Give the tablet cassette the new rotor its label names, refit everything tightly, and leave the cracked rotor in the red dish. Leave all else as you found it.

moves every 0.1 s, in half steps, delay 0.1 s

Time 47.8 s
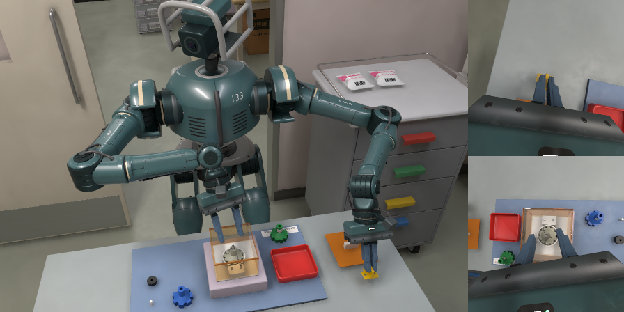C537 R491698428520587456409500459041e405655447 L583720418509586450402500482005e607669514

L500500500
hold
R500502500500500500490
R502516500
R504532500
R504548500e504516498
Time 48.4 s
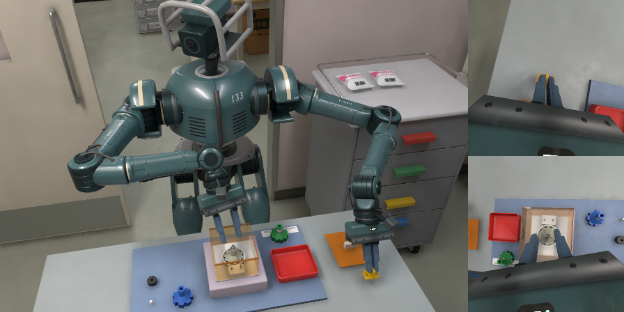C537 R491701428520587456409500459031e405655447 L583720418510586450402500482005e607669514

R502554500
R502548500
R500534500
R500518500
hold
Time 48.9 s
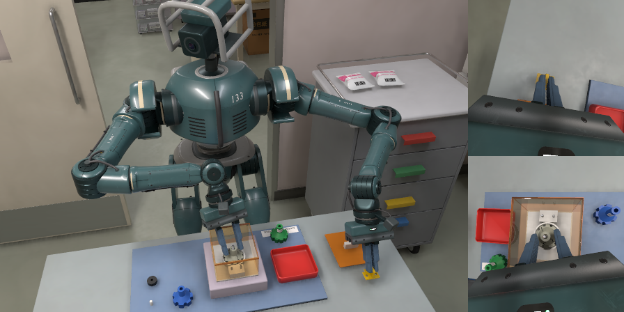C537 R491712428520587456409500459031e406660447 L583720418510586450402500482005e607669514

hold
R500500500500500500468
hold
hold
hold
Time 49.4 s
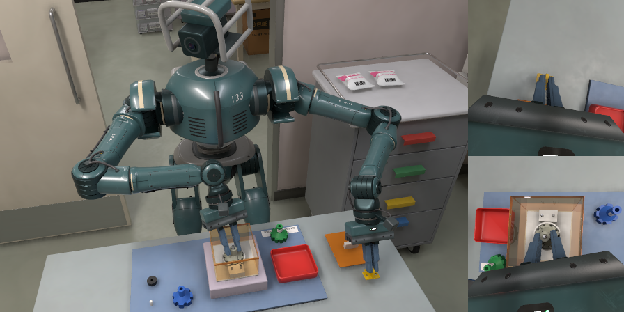C537 R491712428520587456409500459017e406661447 L583720418510586450402500482005e607669514

hold
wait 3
R500482500
R500464500
R500442500
R500432500
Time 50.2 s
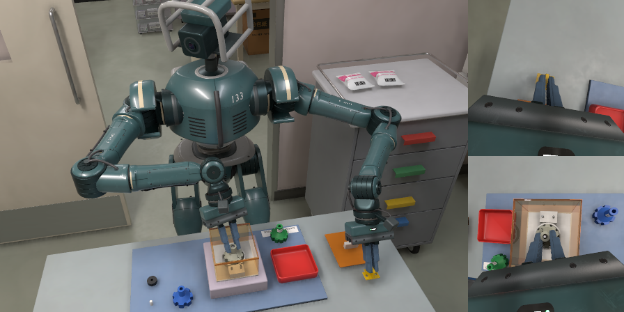C537 R491708428520587456409500459016e406659447 L583720418510586450402500482005e607669514

R500424500
R508426501
R536440501
R570458504
R596478504
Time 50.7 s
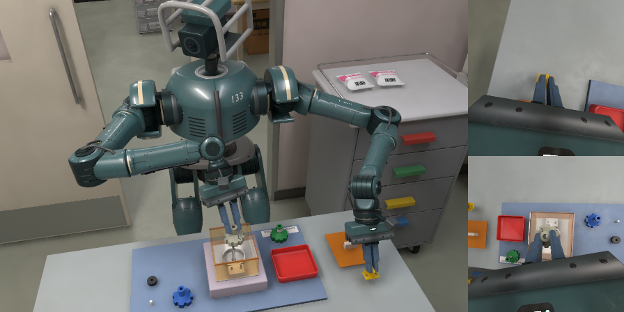C537 R494691428520587456409500459016e409650447 L583720418510586450402500482005e607669514

R610492505
R616502505e612490505
R614510505
R598536504
R576568502
